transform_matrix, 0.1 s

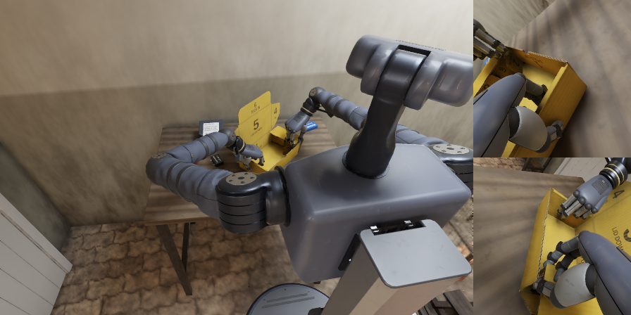R 606 -96 75, -1 4 -100, -41 91 4, 11, tips 26 30 124, 23 64 126, 5 48 111, -10 42 56, -22 41 51. L 516 109 35, 2 0 -100, -13 99 0, 9, tips 16 -35 122, 22 -60 124, 6 -58 122, -10 -43 55, -22 -42 51. Base. Camera -278 274 873, 72 -9 -69, -16 -99 -4
right matrix: -0.912 -0.410 -0.008 0.606 -0.409 0.911 0.043 -0.096 -0.011 0.042 -0.999 0.075; gripper: 0.011; thumb: 0.026 0.030 0.124; index: 0.023 0.064 0.126; middle: 0.005 0.048 0.111; ring: -0.010 0.042 0.056; little: -0.022 0.041 0.051
left matrix: -0.991 -0.129 0.016 0.516 -0.129 0.992 -0.001 0.109 -0.016 -0.003 -1.000 0.035; gripper: 0.009; thumb: 0.016 -0.035 0.122; index: 0.022 -0.060 0.124; middle: 0.006 -0.058 0.122; ring: -0.010 -0.043 0.055; little: -0.022 -0.042 0.051
base: 0.000 0.000 0.000

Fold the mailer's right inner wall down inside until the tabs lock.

right matrix: -0.913 -0.406 -0.042 0.605 -0.408 0.907 0.104 -0.100 -0.004 0.112 -0.994 0.063; gripper: 0.000; thumb: 0.022 0.075 0.100; index: 0.020 0.040 0.115; middle: 0.005 0.049 0.119; ring: -0.011 0.042 0.056; little: -0.021 0.041 0.052
left matrix: -0.993 -0.117 -0.005 0.518 -0.117 0.993 0.005 0.111 0.004 0.005 -1.000 0.022; gripper: 0.000; thumb: 0.011 -0.046 0.118; index: 0.021 -0.045 0.118; ring: -0.011 -0.043 0.055; little: -0.021 -0.042 0.051
